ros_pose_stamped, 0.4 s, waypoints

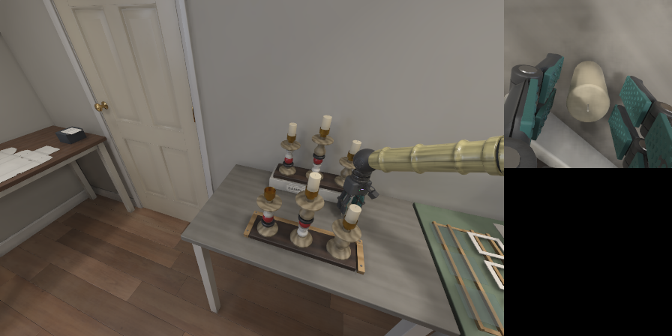R 828 -238 64, 0 0 -100, -39 92 0, 55. Base. Camera 136 19 696, 79 19 -58, 23 -97 0
pose: {position: {x: 0.8284, y: -0.2385, z: 0.0636}, orientation: {x: -0.200, y: 0.980, z: -0.001, w: 0.002}}
gripper: {position: 0.0552}
base: {forward: 0.0000, left: 0.0000, turn_left: 0.000}

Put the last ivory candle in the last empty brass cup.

pose: {position: {x: 0.8284, y: -0.2380, z: 0.0644}, orientation: {x: -0.200, y: 0.980, z: -0.001, w: 0.002}}
gripper: {position: 0.0152}
